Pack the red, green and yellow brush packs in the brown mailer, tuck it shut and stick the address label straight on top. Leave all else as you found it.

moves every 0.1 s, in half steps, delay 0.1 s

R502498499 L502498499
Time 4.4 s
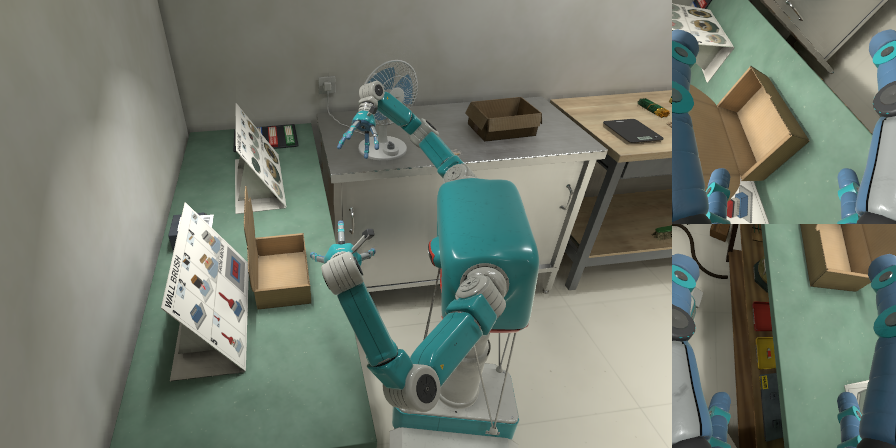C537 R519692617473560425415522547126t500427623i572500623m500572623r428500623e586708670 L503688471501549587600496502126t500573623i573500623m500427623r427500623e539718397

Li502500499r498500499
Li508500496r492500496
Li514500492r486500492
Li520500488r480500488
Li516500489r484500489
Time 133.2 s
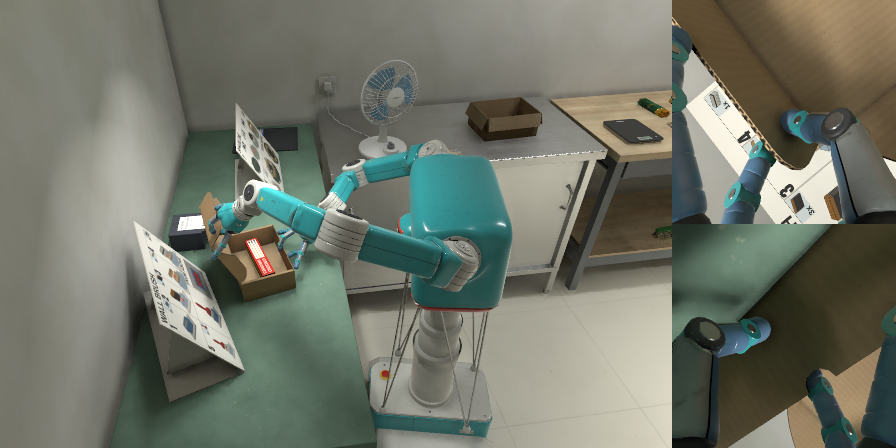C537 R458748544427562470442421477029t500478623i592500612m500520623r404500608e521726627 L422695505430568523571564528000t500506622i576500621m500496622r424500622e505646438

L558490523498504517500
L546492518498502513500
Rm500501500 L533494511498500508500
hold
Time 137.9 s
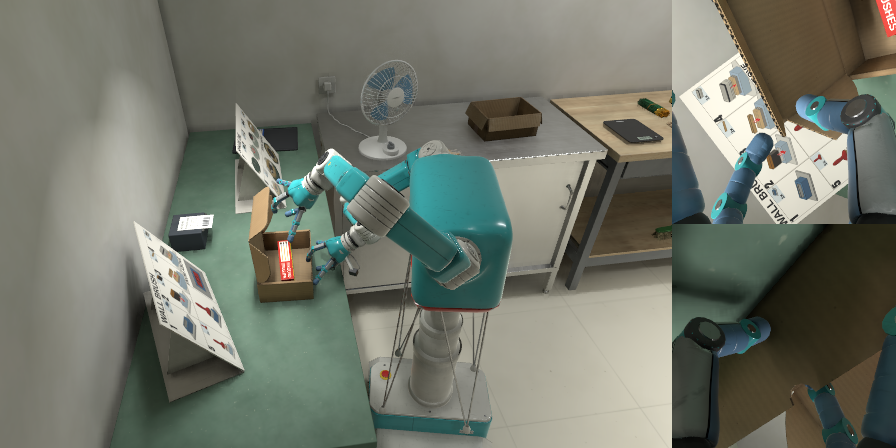C537 R484748528421562501438421501030t500478623i592500612m500522623r404500608e518735596 L466686512434574513572557541027t500520623i596500609m500480623r406500610e522628439

R499458503m500499499e487478493 L532504512501492490500
R507446508499500498500i504500497m500501500e467440506 L528502510502492492500
R519450535501496493500i505500496e459418542 L523500508501494493500
R526462570502490487500m500502501e471420581 L518500508502496495500
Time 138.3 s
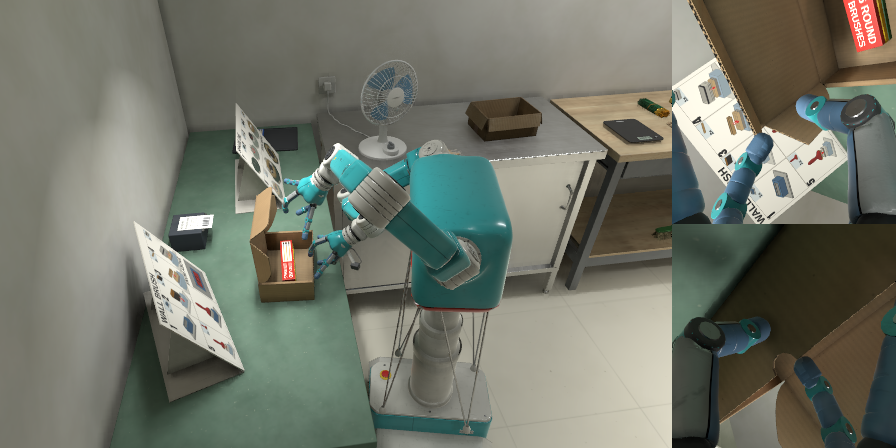C537 R484739530422562501438422501028t500478623i592500612m500520623r404500608e512724599 L472687515439578509573551546027t500520623i596500609m500480623r406500610e523626442

R531474590503488485500e486424605 L513500507500496496500
R534476597502486483500e502420617 L509500504501498497500
R533476598503486480500e518414626 L503508505501496497500
R527474599503486480500t500497500m500503500e539420631 L499520510501494493500
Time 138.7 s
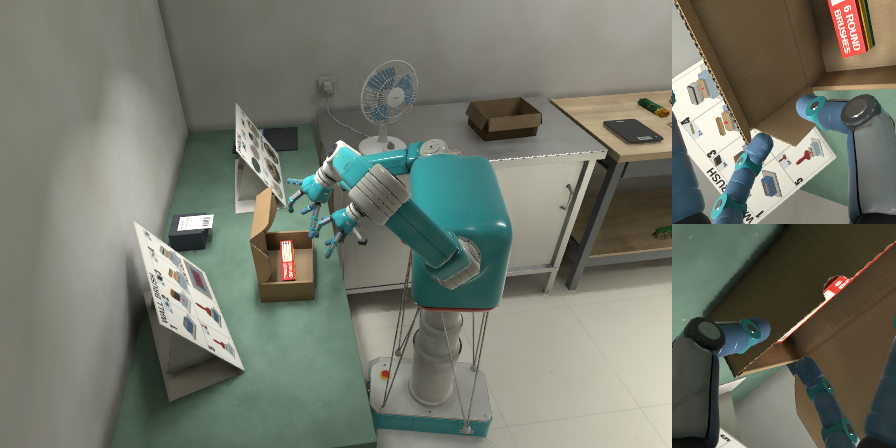C537 R491734549430571495429430493030t500478623i596500608m500521623r404500608e512707624 L474688516441580508573549548027t500520623i596500609m500480623r406500610e522626444

R505466597503486480500e558436628 L493536517502490487500
R484458593503484480500m500503500e572448616 L488554525502486483500e473518542
R458448577503484480500 L485566531503482480500
R440442566502486483500 L485572535504480478500
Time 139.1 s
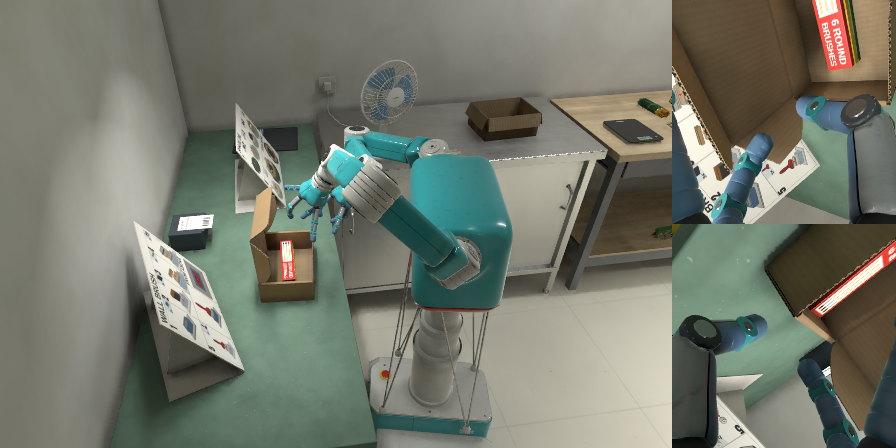C537 R491726569442581489421441484035t500475623i597500608m500524623r404500608e526694648 L472698520449586504573541555027t500520623i596500609m500480623r406500610e516630452

R431440558503486485500 L485576535506478477500
R428440557503486485500 L484576534506480477500
R428438557503486485500 L486568533505482479500
R428440557501486486500 L488558529504484482500e473540542
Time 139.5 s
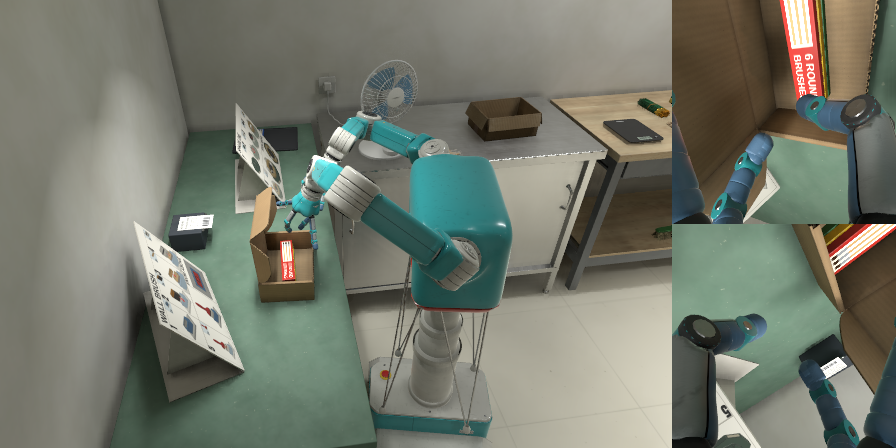C537 R476714582454588484416452475036t500475623i597500608m500525623r404500608e531687653 L469715528464593500569526567027t500520623i596500609m500480623r406500610e507640463

R428440557501486486500 L493542520502488487500
R430442556503486485500 L495524512501492493500
R435444551504486486500 L498510505
R441450546502488487500 L501502502502500499500
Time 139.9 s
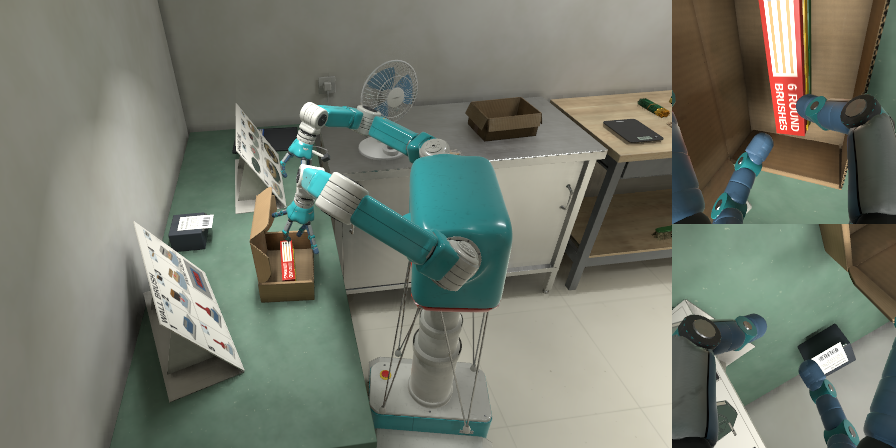C537 R461702594467592480414462465036t500475623i597500608m500525623r404500608e526681648 L468723532472596499565520573027t500520623i596500609m500480623r406500610e504645468

R456462535502490492500
R471474522502494495500
R488486511
R497494504
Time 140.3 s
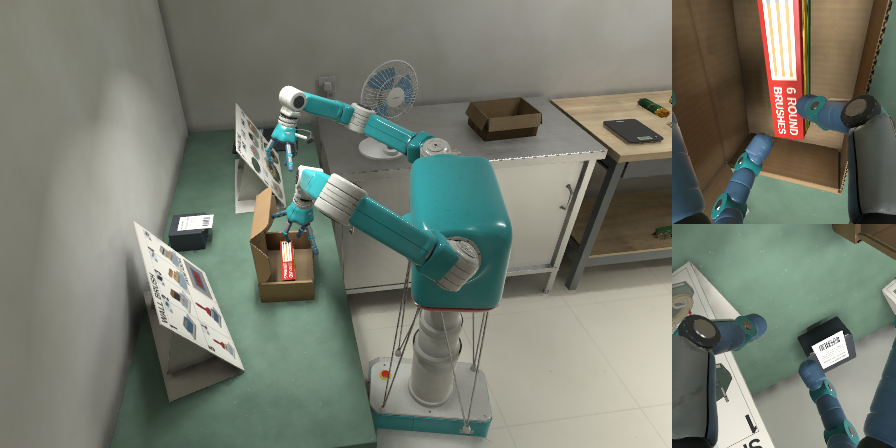C537 R452695601475594479414468459036t500475623i597500608m500525623r404500608e523677642 L468723532473596499566519573027t500520623i596500609m500480623r406500610e504645468

hold
hold
L502496499t500501500r498500498
Lt500508503i497500503m500492503r501500501
Lt500524505i489500508m500475505r509500506
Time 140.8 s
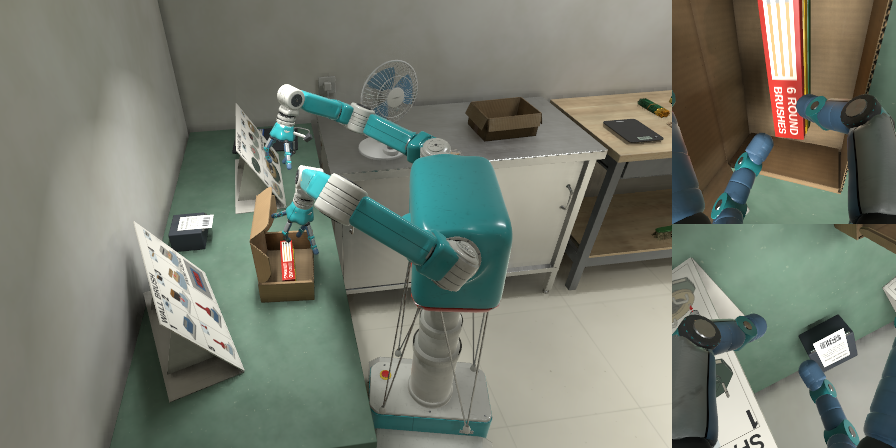C537 R452695601474594479414468460036t500475623i597500608m500525623r404500608e523677642 L468723532473596499566519573030t500522624i596500609m500478624r406500611e504645468

Lt500538503i482500512m500459503r516500510
Lt500543498i480500512m500456498r519500511
Lt500530495i485500508m500468495
Lt500517495
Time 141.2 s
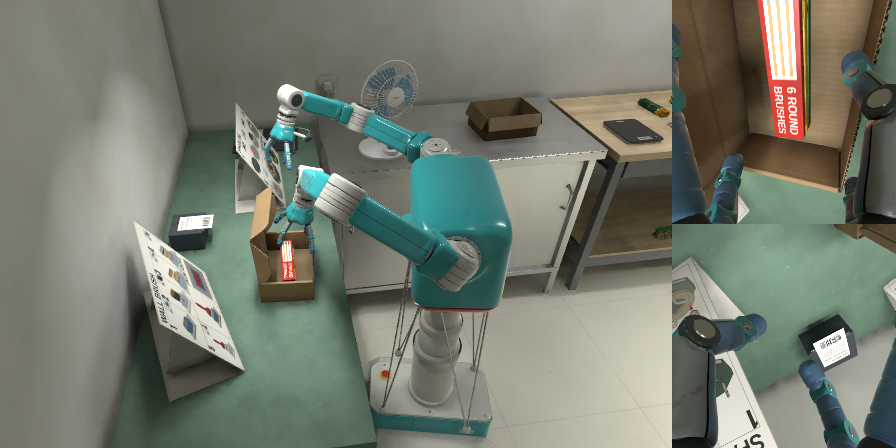C537 R452695601474594479414468460036t500475623i597500608m500525623r404500608e523677642 L468723532473596499566519573119t500567626i577500622m500434626r423500622e504645468

hold
Lt500502499
L502500499t500495500i495500500m500503499r505500500
L498510501500498500500t500487500i488500500m500511500r513500500
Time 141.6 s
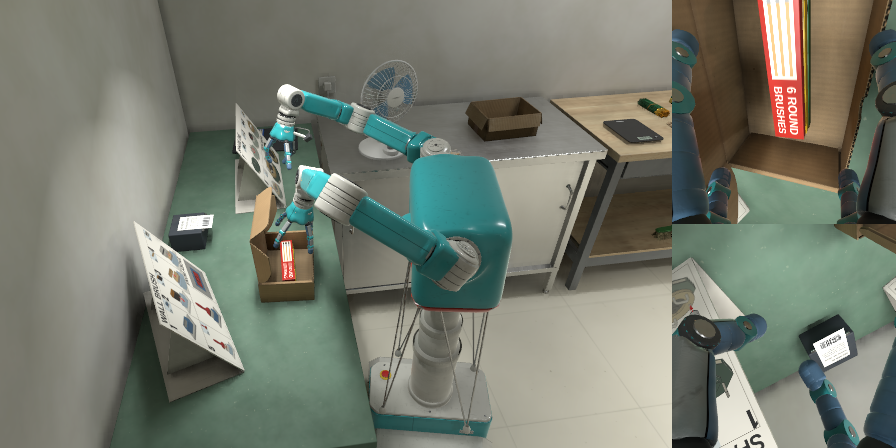C537 R452695601474594479414468460036t500475623i597500608m500525623r404500608e523677642 L468723532473596500566519573126t500572623i572500623m500429623r428500623e504645468

L492522502499496498500i489500500m500511500
L488534502500494496500t500490500i490500500m500511500r511500500
L485544501500492496500t500494500i490500500m500511500r511500500
L485548501500490496500t500495500i490500500m500510500r510500500
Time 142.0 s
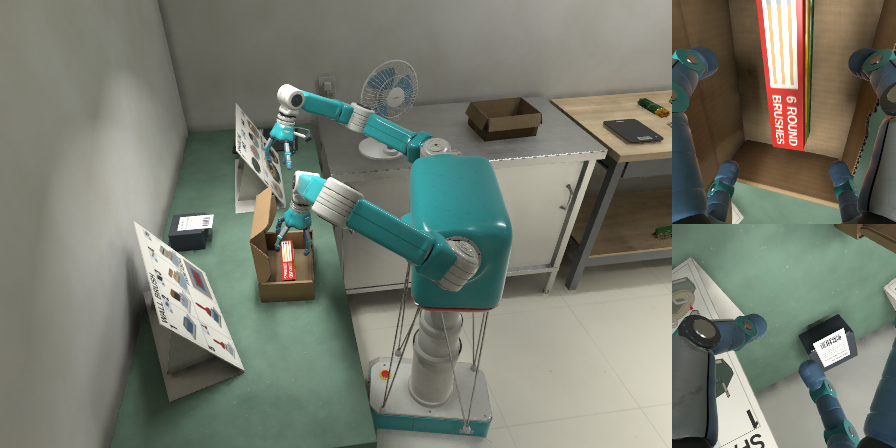C537 R452695601474594479414468460036t500475623i597500608m500525623r404500608e523677642 L465731532475597498563518576102t500558623i558500624m500443624r442500623e501651470

L488546502502492495500t500495500i497500500m500504500r504500500
L489542501502496492500t500495500i496500500m500503500r503500500
L489538501501498490500t500503500i496500500m500504500r505500500
L494538501501498490500t500498500i487500499m500513499r513500499
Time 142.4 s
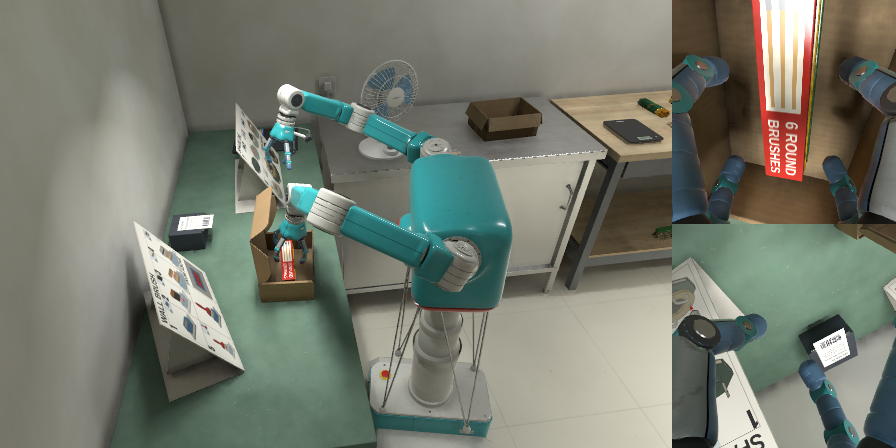C537 R452695601474594479414468460036t500475623i597500608m500525623r404500608e523677642 L462741532481598498561513578091t500553624i552500624m500449624r449500623e498659472

L496538500501500490500t500498500i499500500m500501500r501500500e490530510
L495532498501500490500t500492500i493500500m500506500r506500500e491528505
L497526499502500492500t500498500i505500500m500494500r494500500
L500526500501500493500
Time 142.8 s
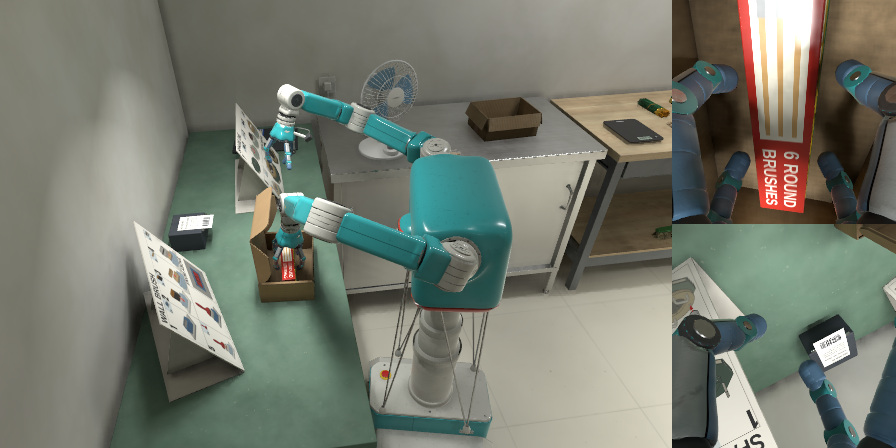C537 R452695601474594479414468460036t500475623i597500608m500525623r404500608e523677642 L461749532489599499561508579081t500549624i546500624m500454623r455500623e495665473

L500524500501500493500
L500520500501500490500
L500516500502500492500
L500508500500500496500
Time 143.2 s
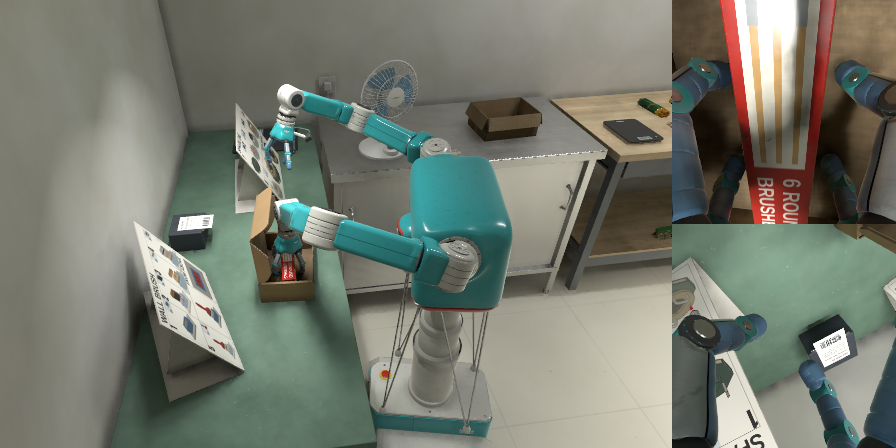C537 R452695601474594479414468460036t500475623i597500608m500525623r404500608e523677642 L461754532495600500562503579088t500551623i550500623m500450623r450500623e494671473

L502500499
hold
Lt500495500i496500500m500504500r504500500
Lt500488500i488500500m500512500r512500500
Lr513500500
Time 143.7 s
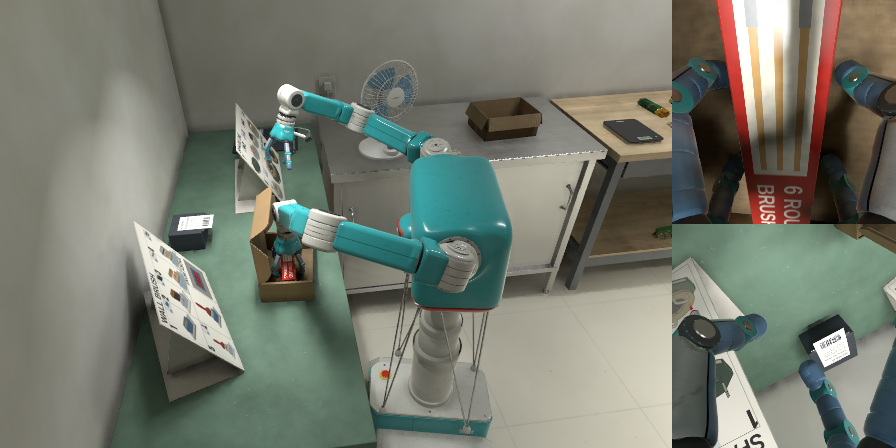C537 R452695601474594479414468460036t500475623i597500608m500525623r404500608e523677642 L461754532496600499562503579084t500548624i549500623m500451623r450500623e494671473

Lt500490500i488500500m500512500r512500501
Lt500489500i489500500m500512500r512500501
Lt500498499i497500499m500502499r502500500
Lt500496498i493500498m500506498r508500498
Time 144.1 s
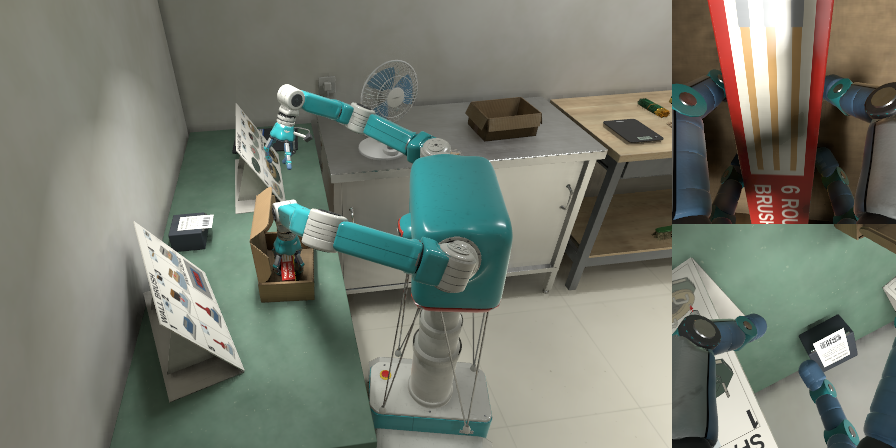C537 R452695601474594479414468460036t500475623i597500608m500525623r404500608e523677642 L461754532496600499562503579058t500536624i536500624m500465623r462500624e494671473

Lt500491497i486500496m500513496r514500496
Lt500488496i483500495m500516495r518500495
Lr516500496
Lm500514496
Lr514500496
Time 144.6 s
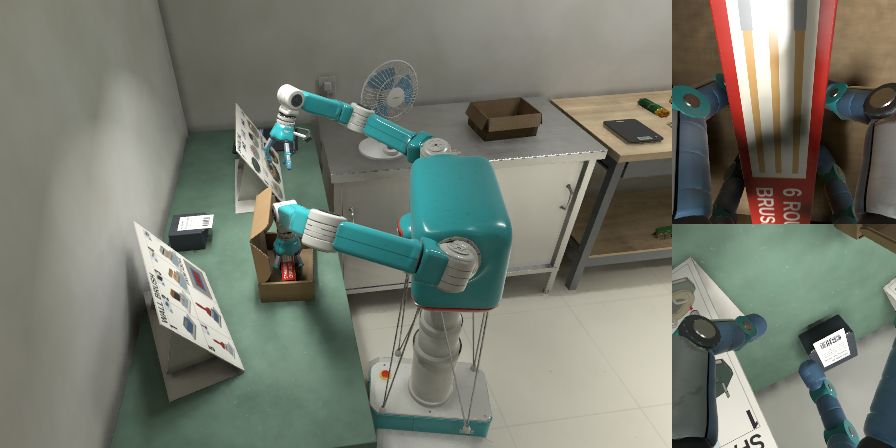C537 R452695601474594479414468460036t500475623i597500608m500525623r404500608e523677642 L461754532496600499562503579054t500534622i533500622m500467622r465500622e494671473

hold
hold
L504496495500504500500
L508494489500506500500
L510494485500508500500
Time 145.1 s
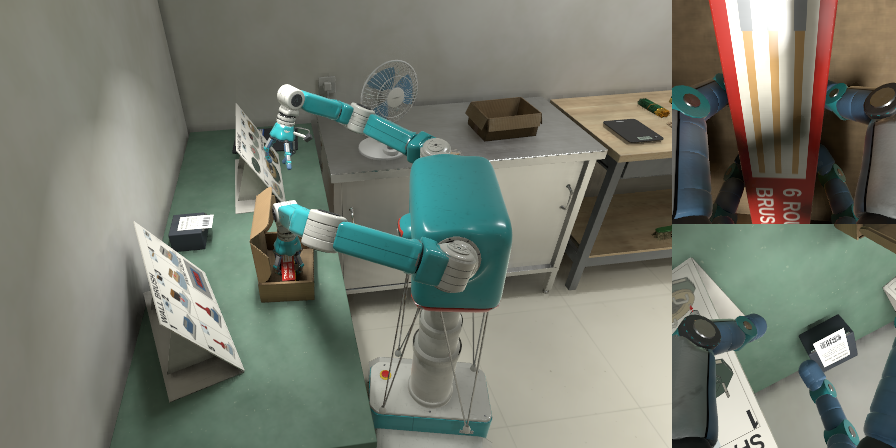C537 R452695601474594479414468460036t500475623i597500608m500525623r404500608e523677642 L462754531496600499563503577054t500534622i533500622m500467622r465500622e494671472

L509494484500510500500
L508498485501508502500
L507500487500506500500t500493499i489500497m501510498r511500498
L505498493500504500500t500498499i496500499m500504499r504500499
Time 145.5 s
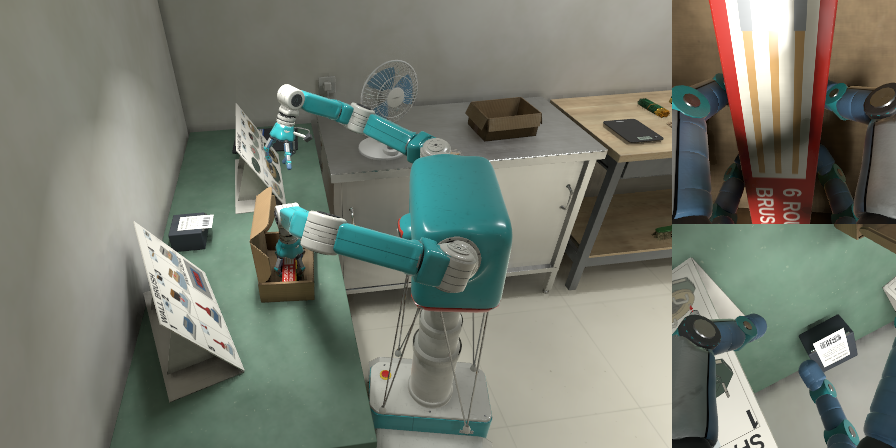C537 R452695601474594479414468460036t500475623i597500608m500525623r404500608e523677642 L463754528496600500568503573054t500534622i533500622m500467622r465500622e493670469

Lt500501500i501500500m500499500r499500500
Lt500502500i502500500m500498500r498500500
Lt500503500i503500500m500497500r497500500
Lt500504500i504500500m500496500r496500500
Lt500512500i514500500m500486500r487500500
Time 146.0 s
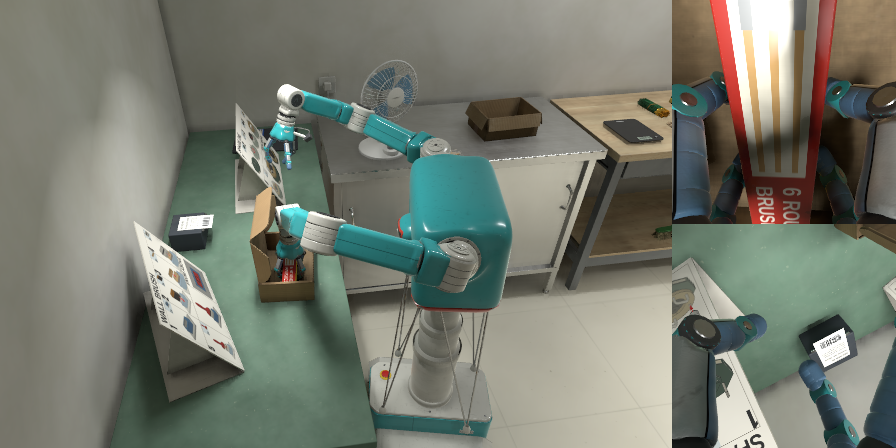C537 R452695601474594479414468460036t500475623i597500608m500525623r404500608e523677642 L463754528496600500569503573060t500538622i537500622m500464622r462500622e493669468

Lm500487501
Lt500508501i509500501m500491501r490500501
Li503500500r494500500
L502496499r496500500
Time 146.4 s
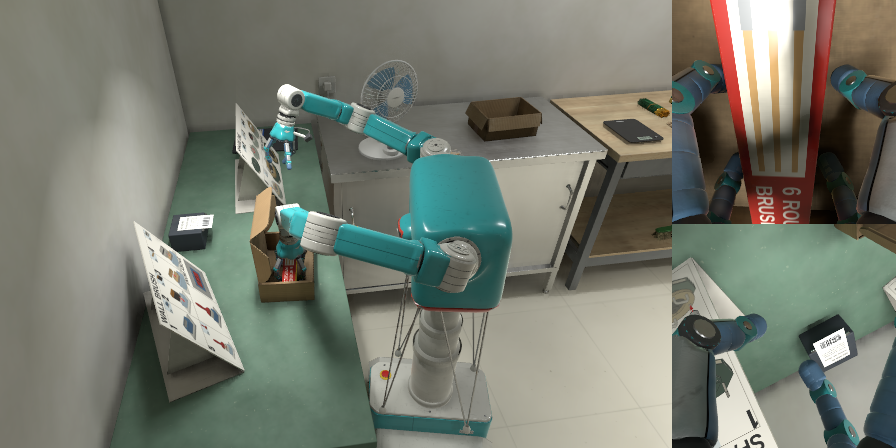C537 R452695601474594479414468460036t500475623i597500608m500525623r404500608e523677642 L463754528496600500569503573083t500549623i549500623m500452623r452500623e493669468

L502486499500500504500r496500500
L502470499500500509500r498500501
L506452499500500513500r501500501e514452497
L509436500500500516500r503500500
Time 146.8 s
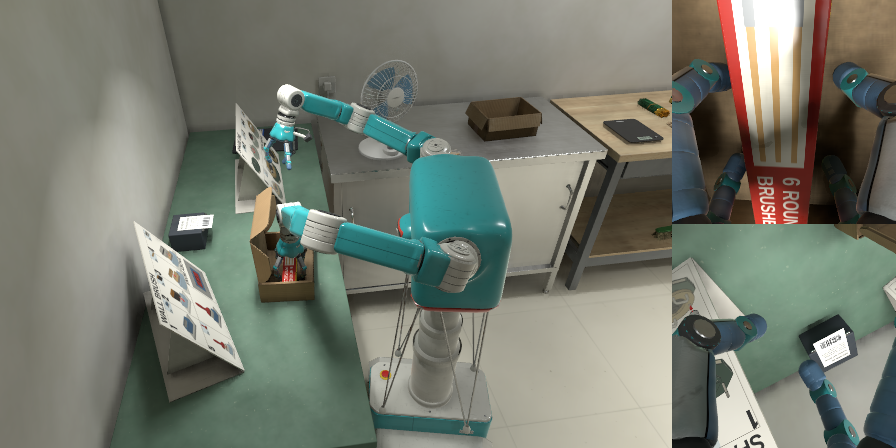C537 R452695601474594479414468460036t500475623i597500608m500525623r404500608e523677642 L463750528491600500568506573084t500549623i548500623m500452623r448500623e495664468

L517418498499500519500
L522408495498500522500
L528406489499500519500
L530414484500500513500
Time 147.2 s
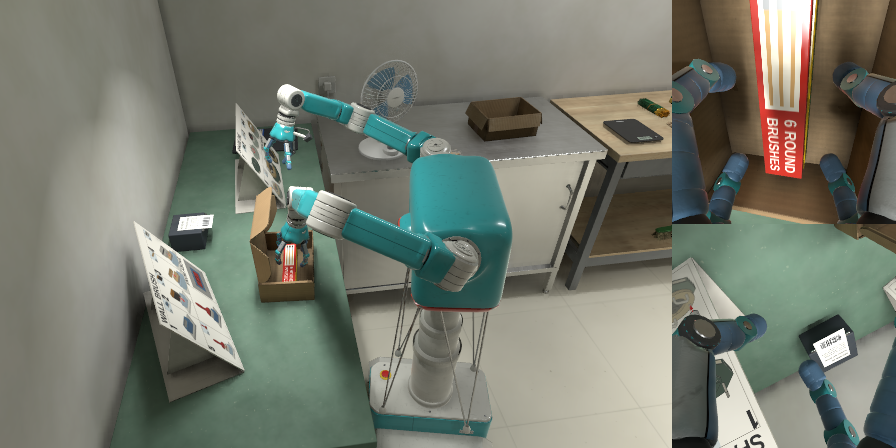C537 R452695601474594479414468460036t500475623i597500608m500525623r404500608e523677642 L466733527477597499567517573084t500549623i548500623m500452623r451500623e501649464

L524436485500500509500e530452479
L517458489
L509478495499500503500
hold
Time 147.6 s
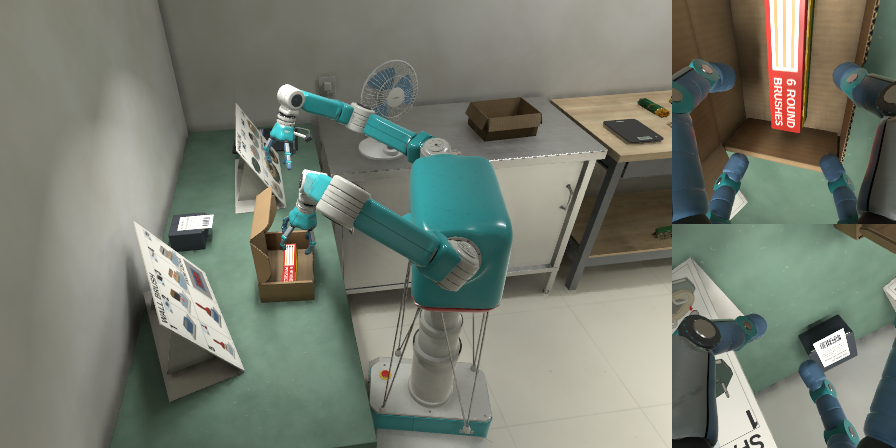C537 R452695601474594479414468460036t500475623i597500608m500525623r404500608e523677642 L470721524471596500566520573084t500549623i548500623m500452623r451500623e506641460

hold
hold
Lt500501500i503500501m500499500r497500501
Lt500507501i513500500m500493501r489500500
Lt500515501i532500495m500484501r471500497
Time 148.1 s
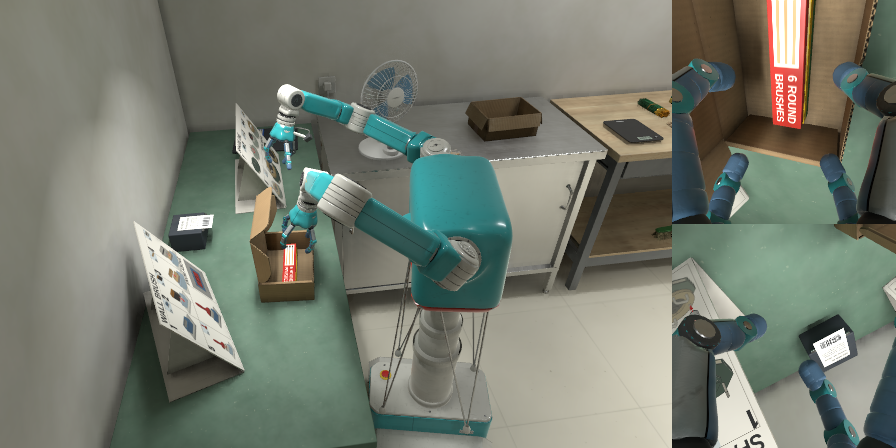C537 R452695601474594479414468460036t500475623i597500608m500525623r404500608e523677642 L470721524471596499566521572087t500551624i552500624m500450624r448500624e506641461

Lt500519500i541500487m500479500r462500490
Lt500517499i534500486m500482499r467500488
Li521500489
Lr490500493
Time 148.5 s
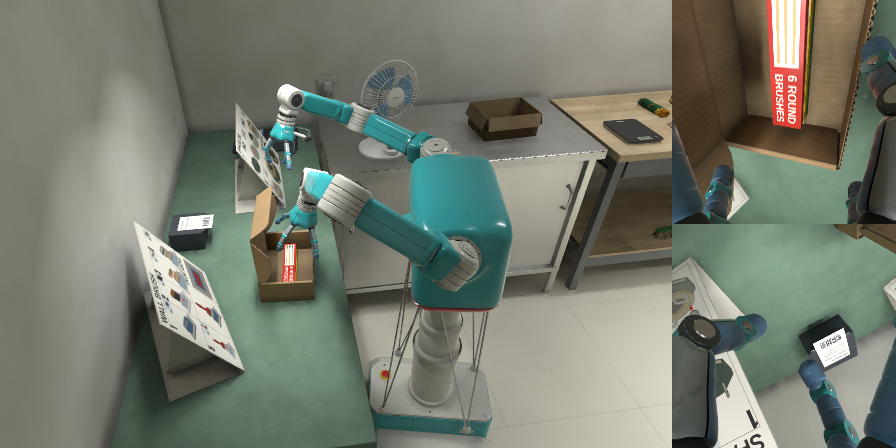C537 R452695601474594479414468460036t500475623i597500608m500525623r404500608e523677642 L470721524471596499566521572126t500572624i592500611m500428623r410500614e506641461

Li504500497r494500495
hold
L503494496t500491500m500509500
L503492494500504500500t500488500m500512500
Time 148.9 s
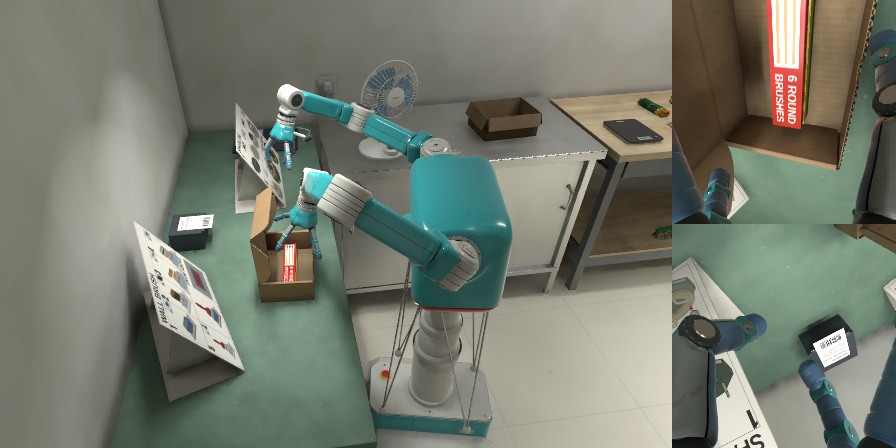C537 R452695601474594479414468460036t500475623i597500608m500525623r404500608e523677642 L470721524471596499566521572126t500571624i596500609m500429624r404500609e506641460

L502486487498510501500t500489499m500511499
L501480481496516502500t500491499m500510499
L503472476496520502500t500493500m500511500
L504468470496524502500t500494500m500512500
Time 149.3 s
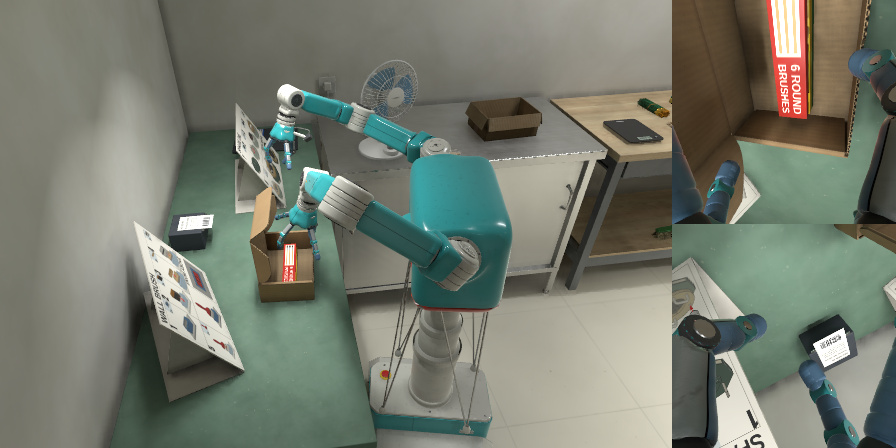C537 R452695601474594479414468460036t500475623i597500608m500525623r404500608e523677642 L470717520470595501573522564100t500557623i596500609m500444623r404500609e507640455

L502466467496526502500t500495500m500512500
L504466466496528502500t500494500m500512500
L504466466496528502500t500493500m500512500
L504466466495528503500t500492500m500512500
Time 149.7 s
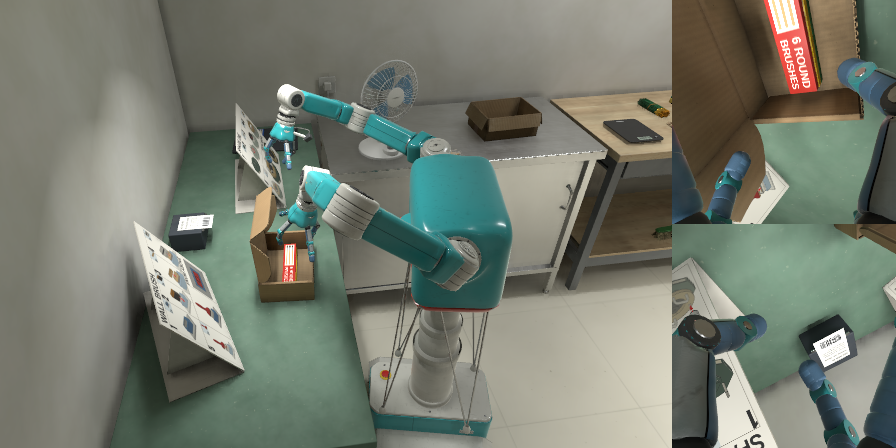C537 R452695601474594479414468460036t500475623i597500608m500525623r404500608e523677642 L471710513469595505584525548079t500550623i596500609m500458623r404500609e509639445

L502466465495528503500t500492500m500512500
L502464465496526502500t500492500m500512500
L504464466496526502500t500489500m500511500e518496458
L504466466495528503500t500488500m500505500e520496462
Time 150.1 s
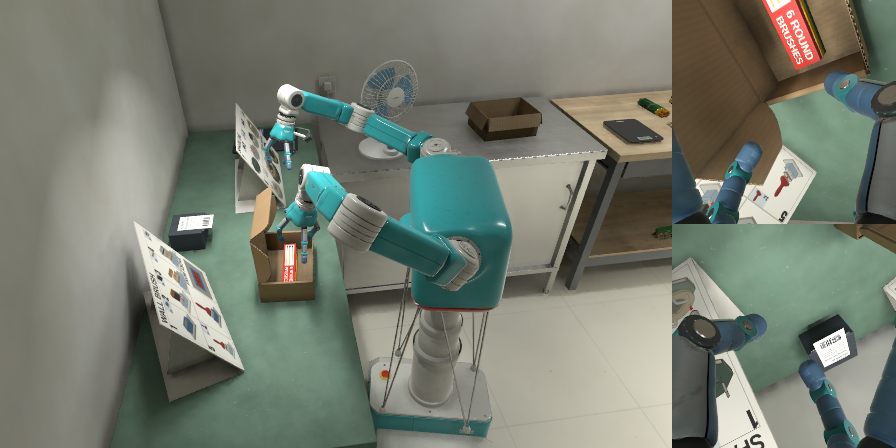C537 R452695601474594479414468460036t500475623i597500608m500525623r404500608e523677642 L471703506469595508592527529056t500540623i596500609m500471623r404500609e513638435

L502466467495528503500t500488500m500504500
L500468466496528502500t500493500
L495468466496528502500t500497499i499500501m500509498r501500501
L494470467495526503500t500497500i501500500m500501500r500500499
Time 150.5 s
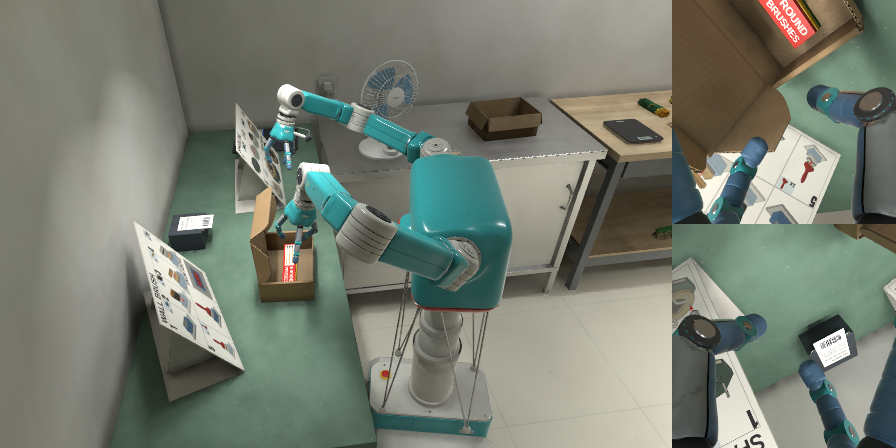C537 R452695601474594479414468460036t500475623i597500608m500525623r404500608e523677642 L470697499470595512595530507040t500529623i596500609m500475623r404500609e516639426

R502496495 L487470468495526503500t500496499i500500501m500505498r501500500
R499492482 L478472464495528503500t500491497i497500503m500510496r503500502
R494490464502500499500 L466474459496528502500t500499500i499500500m500500499r499500499
R490486444 L455474459496528502500t500500501i501500499m500495502r499500500
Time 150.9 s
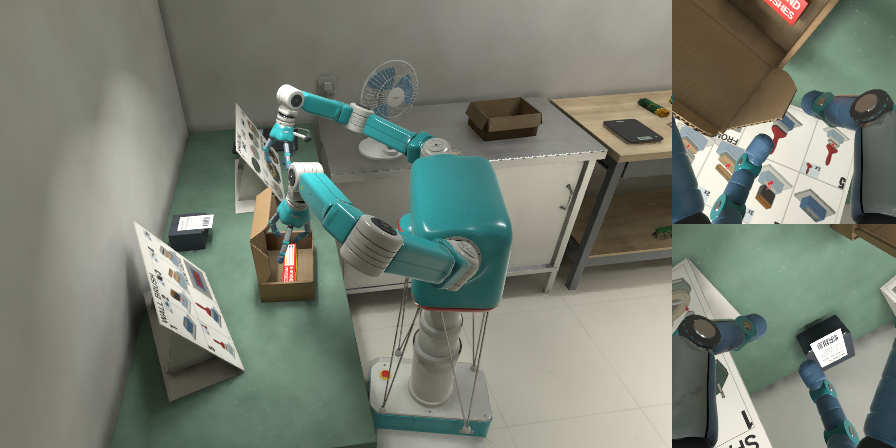C537 R451694598474595480414468459036t500475623i597500608m500525623r404500608e521677640 L465691491471595515594531487026t500523621i595500610m500483620r406500610e518642420

R490482426 L445478462495528503500e493512492
R487480416 L440482464495528503500i503500497m500495502r499500499e489512501
R480480413 L438490477496522502500e480514513
R471486413 L432504496496512502500
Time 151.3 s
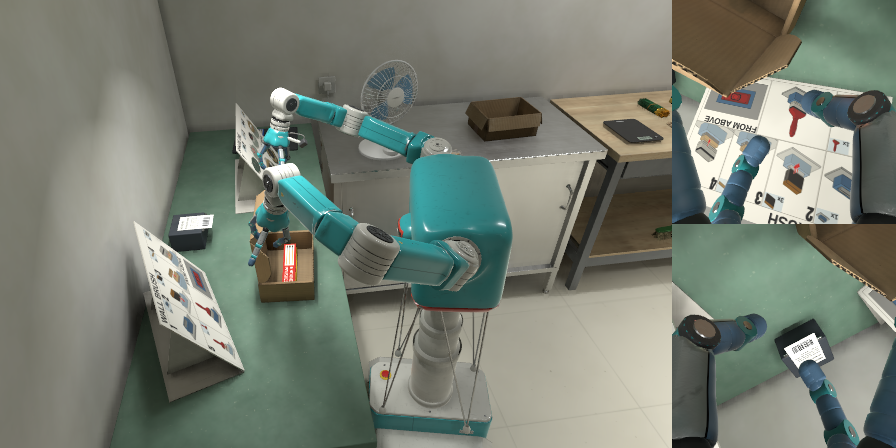C537 R447691580475595480414469459036t500475623i597500608m500525623r404500608e514673627 L453688484474595518590531468036t500525623i594500610m500476623r405500610e515645421

R457494430 L433510511499506503500i503500497
R446504454 L442514518r498500498
R449508473 L456510515r498500498
R462506484 L472506511r498500498
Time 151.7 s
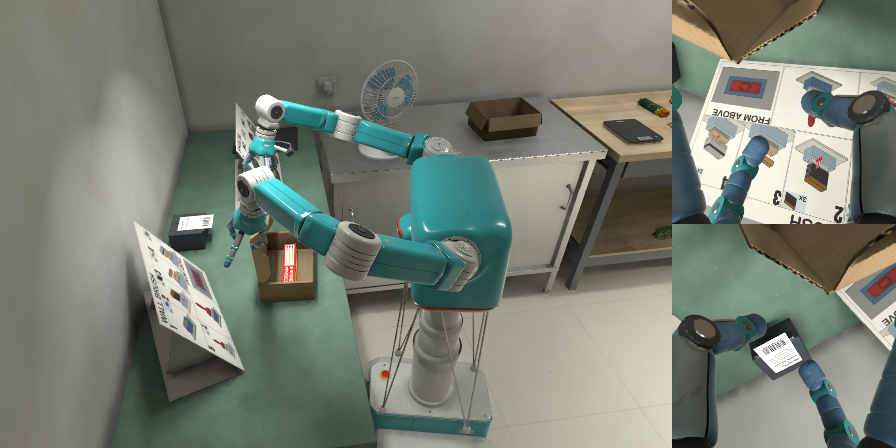C537 R437692569475595480414469459036t500475623i597500608m500525623r404500608e509670610 L439692487474595519588531465036t500525623i594500610m500475623r407500612e507649429

R480504493 L488502507r498500498
R495498498 L497498504r496500496
hold
hold
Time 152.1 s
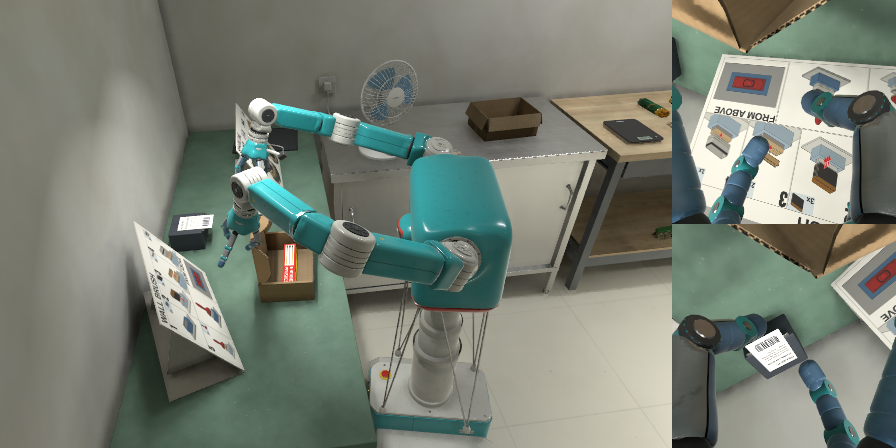C537 R434693568475595480414468459036t500475623i597500608m500525623r404500608e508670606 L437692488473595519588532466036t500525623i594500610m500475623r408500612e506650430

L502498499
R502502499500496500500 L503502501500502500500
R505508497499492503500 L506508503499506503500
R509516495497486504500 L508516507500512504500
R511522494498482505500 L510526510501516506500
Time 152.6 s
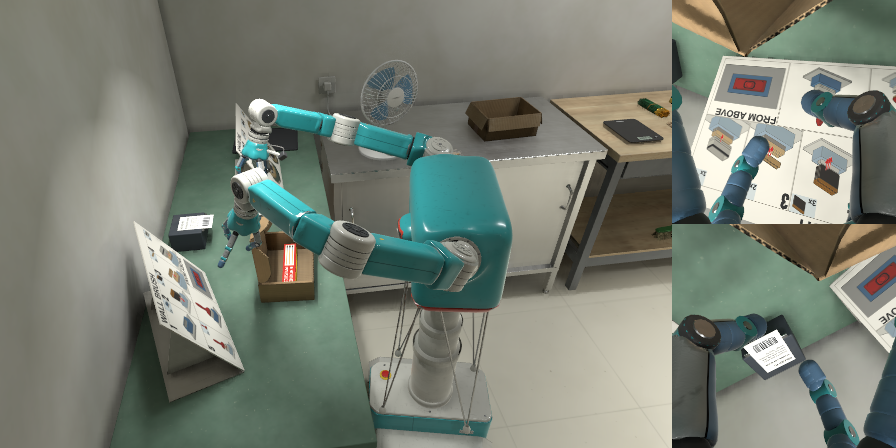C537 R434694568474594479416467456036t500475623i597500608m500525623r404500608e508672609 L438694488473594519587533463036t500525623i594500610m500475623r408500612e506651429

R510532493498484505500 L510536510501516506500e500510487
R510538493497486504500 L509538509502514504500i502500499e501510488
R511540494 L509540509500506500500i502500498
R511540494502504499500i501500499e503522519 L508542507499494498500i502500498
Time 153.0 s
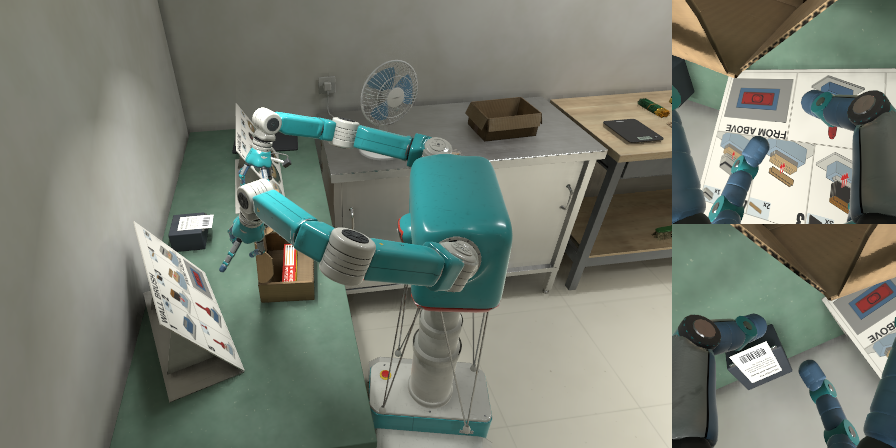C537 R436702566474593474423464447036t500475623i597500608m500525623r404500608e508679614 L440702490472593523581536454036t500525623i596500609m500475623r408500612e506653427

R510534490503514496500 L510534510498484496500
R513526486503522494500 L515524515496476493500
R517516482503524494500 L515512519496476493500i497500503
R516508480503522494500i496500504 L514506522497478495500
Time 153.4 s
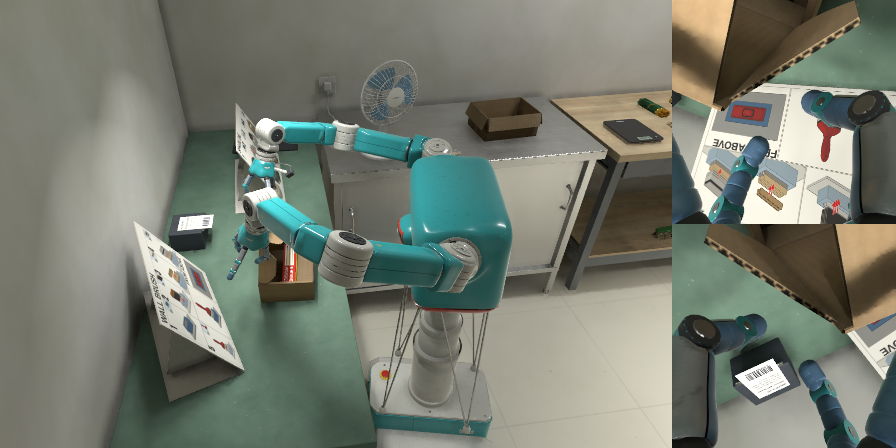C537 R439709564475594478416467456036t500475623i601500604m500525623r404500608e508681615 L442708493473594519588532464036t500525623i600500605m500475623r408500612e505653429

R514502479502518495500i495500505 L511502524498482496500i495500504
R511500478503512496500i494500505 L507500521498488496500i494500505
R508500477i495500505 L506500519497496499500i494500505
R507502480503500501500i495500505 L509502520
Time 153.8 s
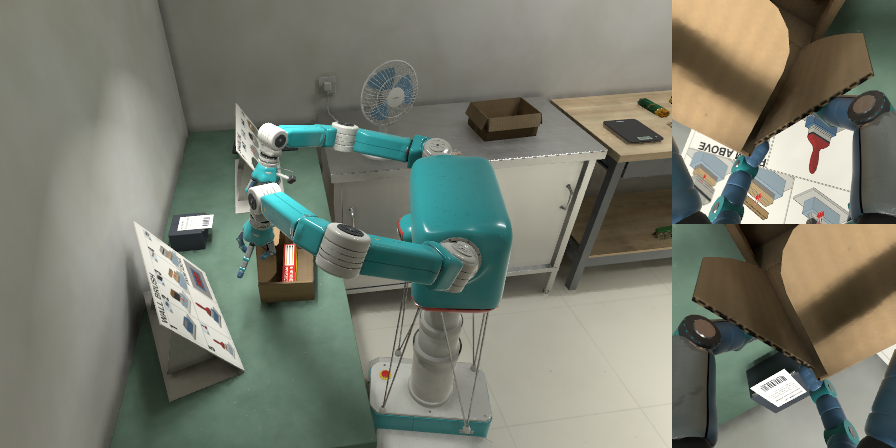C537 R441710560476595482411471465036t500475623i598500607m500525623r404500608e507680612 L444709497474595515592529474036t500525623i597500607m500475623r408500612e504652433

R516506484505496504500i494500505 L517506518496504505500i496500504
R531512490506494506500i495500504 L530512513494508506500i498500502e505486502
R540518494507492508500 L539516509492510507500i497500503
R541522496508490507500i496500503 L541520508492510507500i496500504
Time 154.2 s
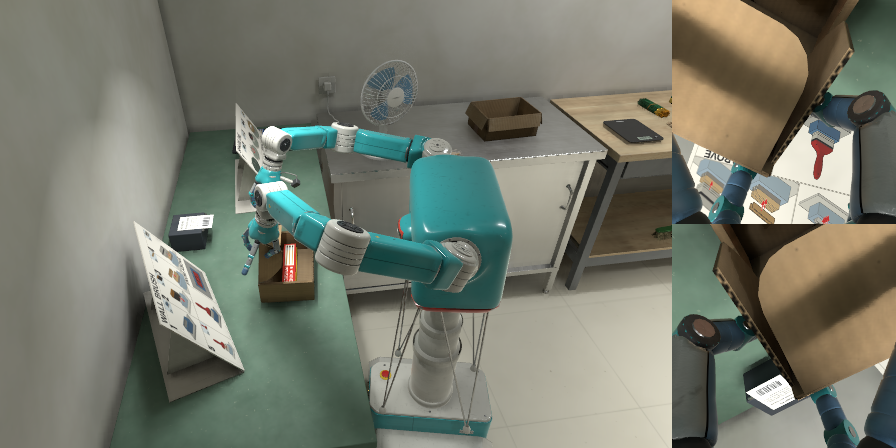C537 R446711558474595484413470461036t500475623i596500609m500525623r404500608e508682616 L449711500472595514590531469036t500524623i596500608m500475623r408500612e505650433

R539524497509490509500i495500504 L540522506490508507500
R538526498507494510500 L538524507490506507500
R538528498507496512500i496500504 L536526508492504511500
R535530497507496517500t500501500 L535528506492504515500i495500504
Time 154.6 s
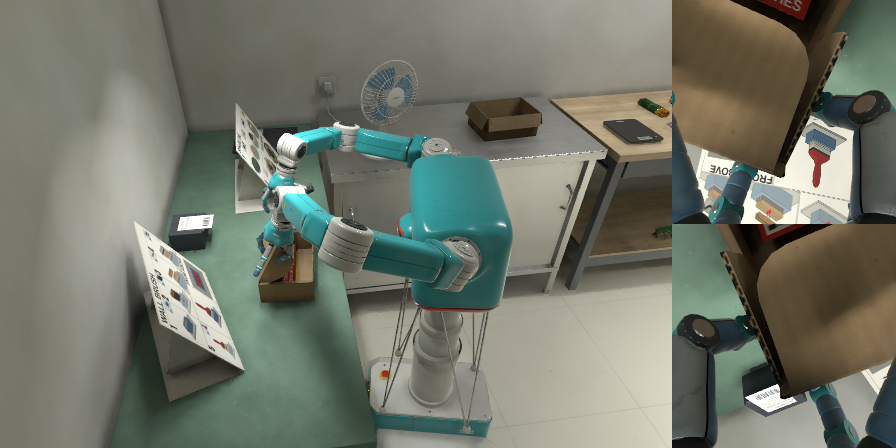C537 R454716557469594487418466454037t500475623i596500609m500525623r404500608e510685622 L457716501468594510586533461036t500525623i596500609m500475623r408500612e506648433

R532532496507496517500 L531530503492504518500i495500504
R529532498507498517500i497500503 L528532505492502518500
R524532498506500519500 L524532503492500518500i497500502e498490522
R522532499503502523500 L522530502494498522500i498500502r498500498e497492524
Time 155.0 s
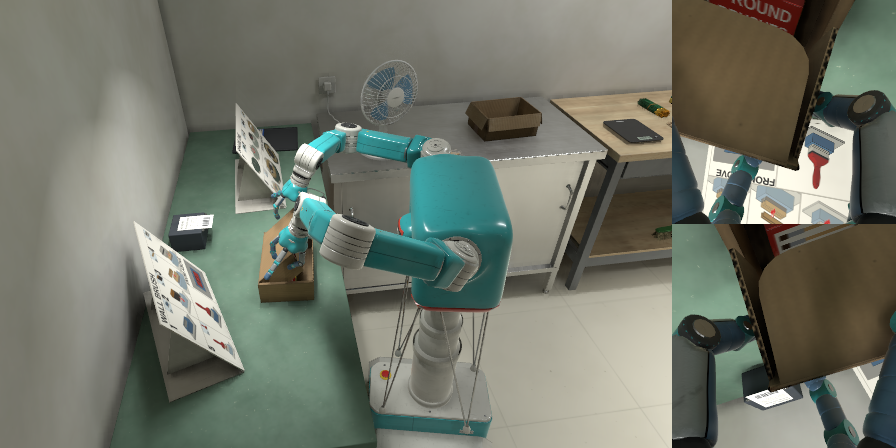C537 R460723557457590491424459450036t500475623i595500610m500525623r404500608e512689627 L463723502456590505580542457036t500525623i595500610m500475623r408500612e506647435

R521532500500502525500i497500502 L520530503497496524500i498500501e493500524
R519534501496502527500 L519532501499496528500r496500496e487508525
R514530501497502524500 L514530501500498525500i497500503e484512525
R510522501499504519500 L510522501501498518500i495500504
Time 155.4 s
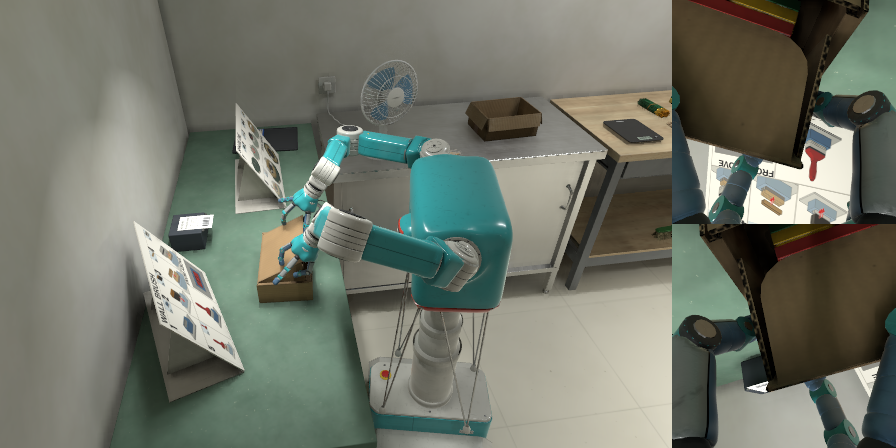C537 R464731557441580491433445450036t500476623i592500612m500525623r404500608e514695632 L467730502440580503572555457036t500525623i593500611m500475623r408500613e504648440

R506512499499502512500 L504512500501498511500i497500502
Ri501500498 Lt500500501i498500501
Ri502500497 Li500500499
R502498499500502500500i503500496 Li503500497
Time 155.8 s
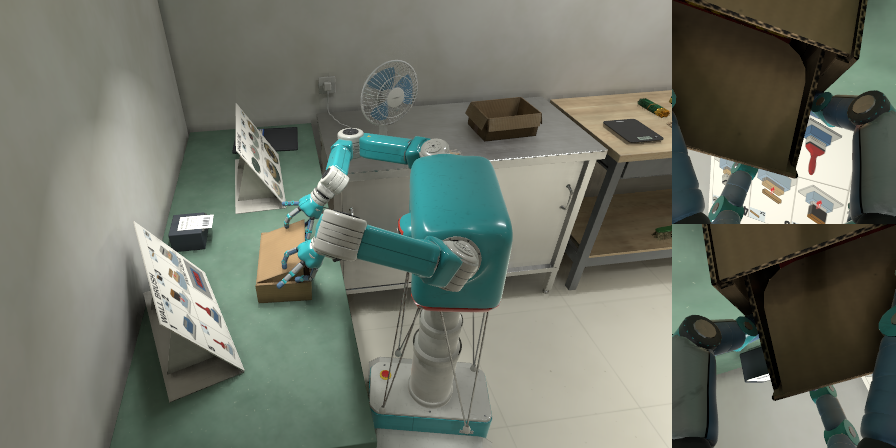C537 R465733558436576491436440451036t500476623i591500613m500525623r404500608e515697633 L467732502435576503568560457036t500525623i593500611m500475623r408500612e503649441

Ri503500496 Li502500498
Ri504500496 Li501500499
Ri504500495 L503498501t500500499r498500498
Ri504500495
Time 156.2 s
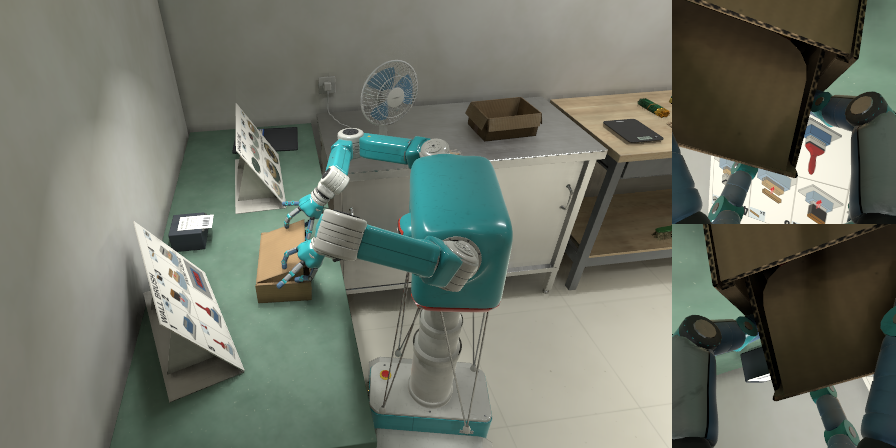C537 R465733558436576491436440451036t500476623i592500612m500525623r404500608e515697632 L467732502435576503568560457037t500525624i595500609m500475623r408500612e503649441

R502498499501500497500i505500494m500499499 L503498501499500498500i501500500
R502498499503498494500t500499499i505500493 L503498501496502493500r498500498
R504500500509496486500t500496499i506500493m500502499 L504500500494506485500t500503500m500498500
R507500501512492480500t500495500i506500492 L508502498490508478500t500504500i500500499m500498499
